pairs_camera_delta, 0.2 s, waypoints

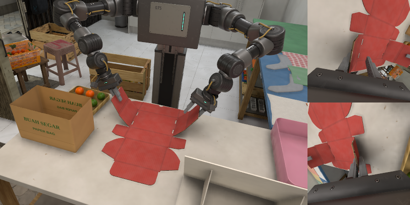R -171 -17 1156, 41 81 42, -88 22 43, 4. L 170 52 1092, -50 64 59, -83 -55 -10, 44. Base. Camera 1533, 6 -82 -57

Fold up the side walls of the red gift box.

R: position x=-1 y=-1 z=-1 rotation rx=+0.4 ry=-0.4 rz=+1.6 grip=+40 | L: position x=+5 y=-1 z=-4 rotation rx=-1.1 ry=+2.6 rz=-3.8 grip=+22 | base forward=+0 left=+0 turn_left=+0.0
